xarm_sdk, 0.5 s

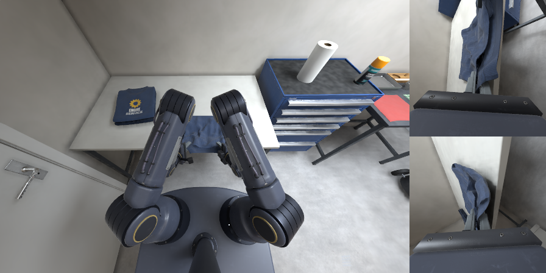R 433 -80 889, 79 37 -48, -52 0 -86, 8. L 434 93 890, 79 -37 -48, -52 0 -86, 8. Base. Head 0 57. Camera 43 0 1587, 54 0 -84, 0 -100 0
right.set_servo_cartesian([432.8, -80.1, 889.1, -119.3, 11.2, -71.0])
right.set_gripper_position(59)
left.set_servo_cartesian([433.5, 92.9, 889.7, -119.2, -11.2, -109.0])
left.set_gripper_position(61)
base.move(0.0, 0.0, 0.0)
head.move(0.0, 57.2)

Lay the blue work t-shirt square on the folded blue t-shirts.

right.set_servo_cartesian([439.3, -80.0, 927.0, -128.1, 14.0, -72.9])
right.set_gripper_position(53)
left.set_servo_cartesian([438.7, 92.8, 927.4, -128.0, -14.1, -107.1])
left.set_gripper_position(51)
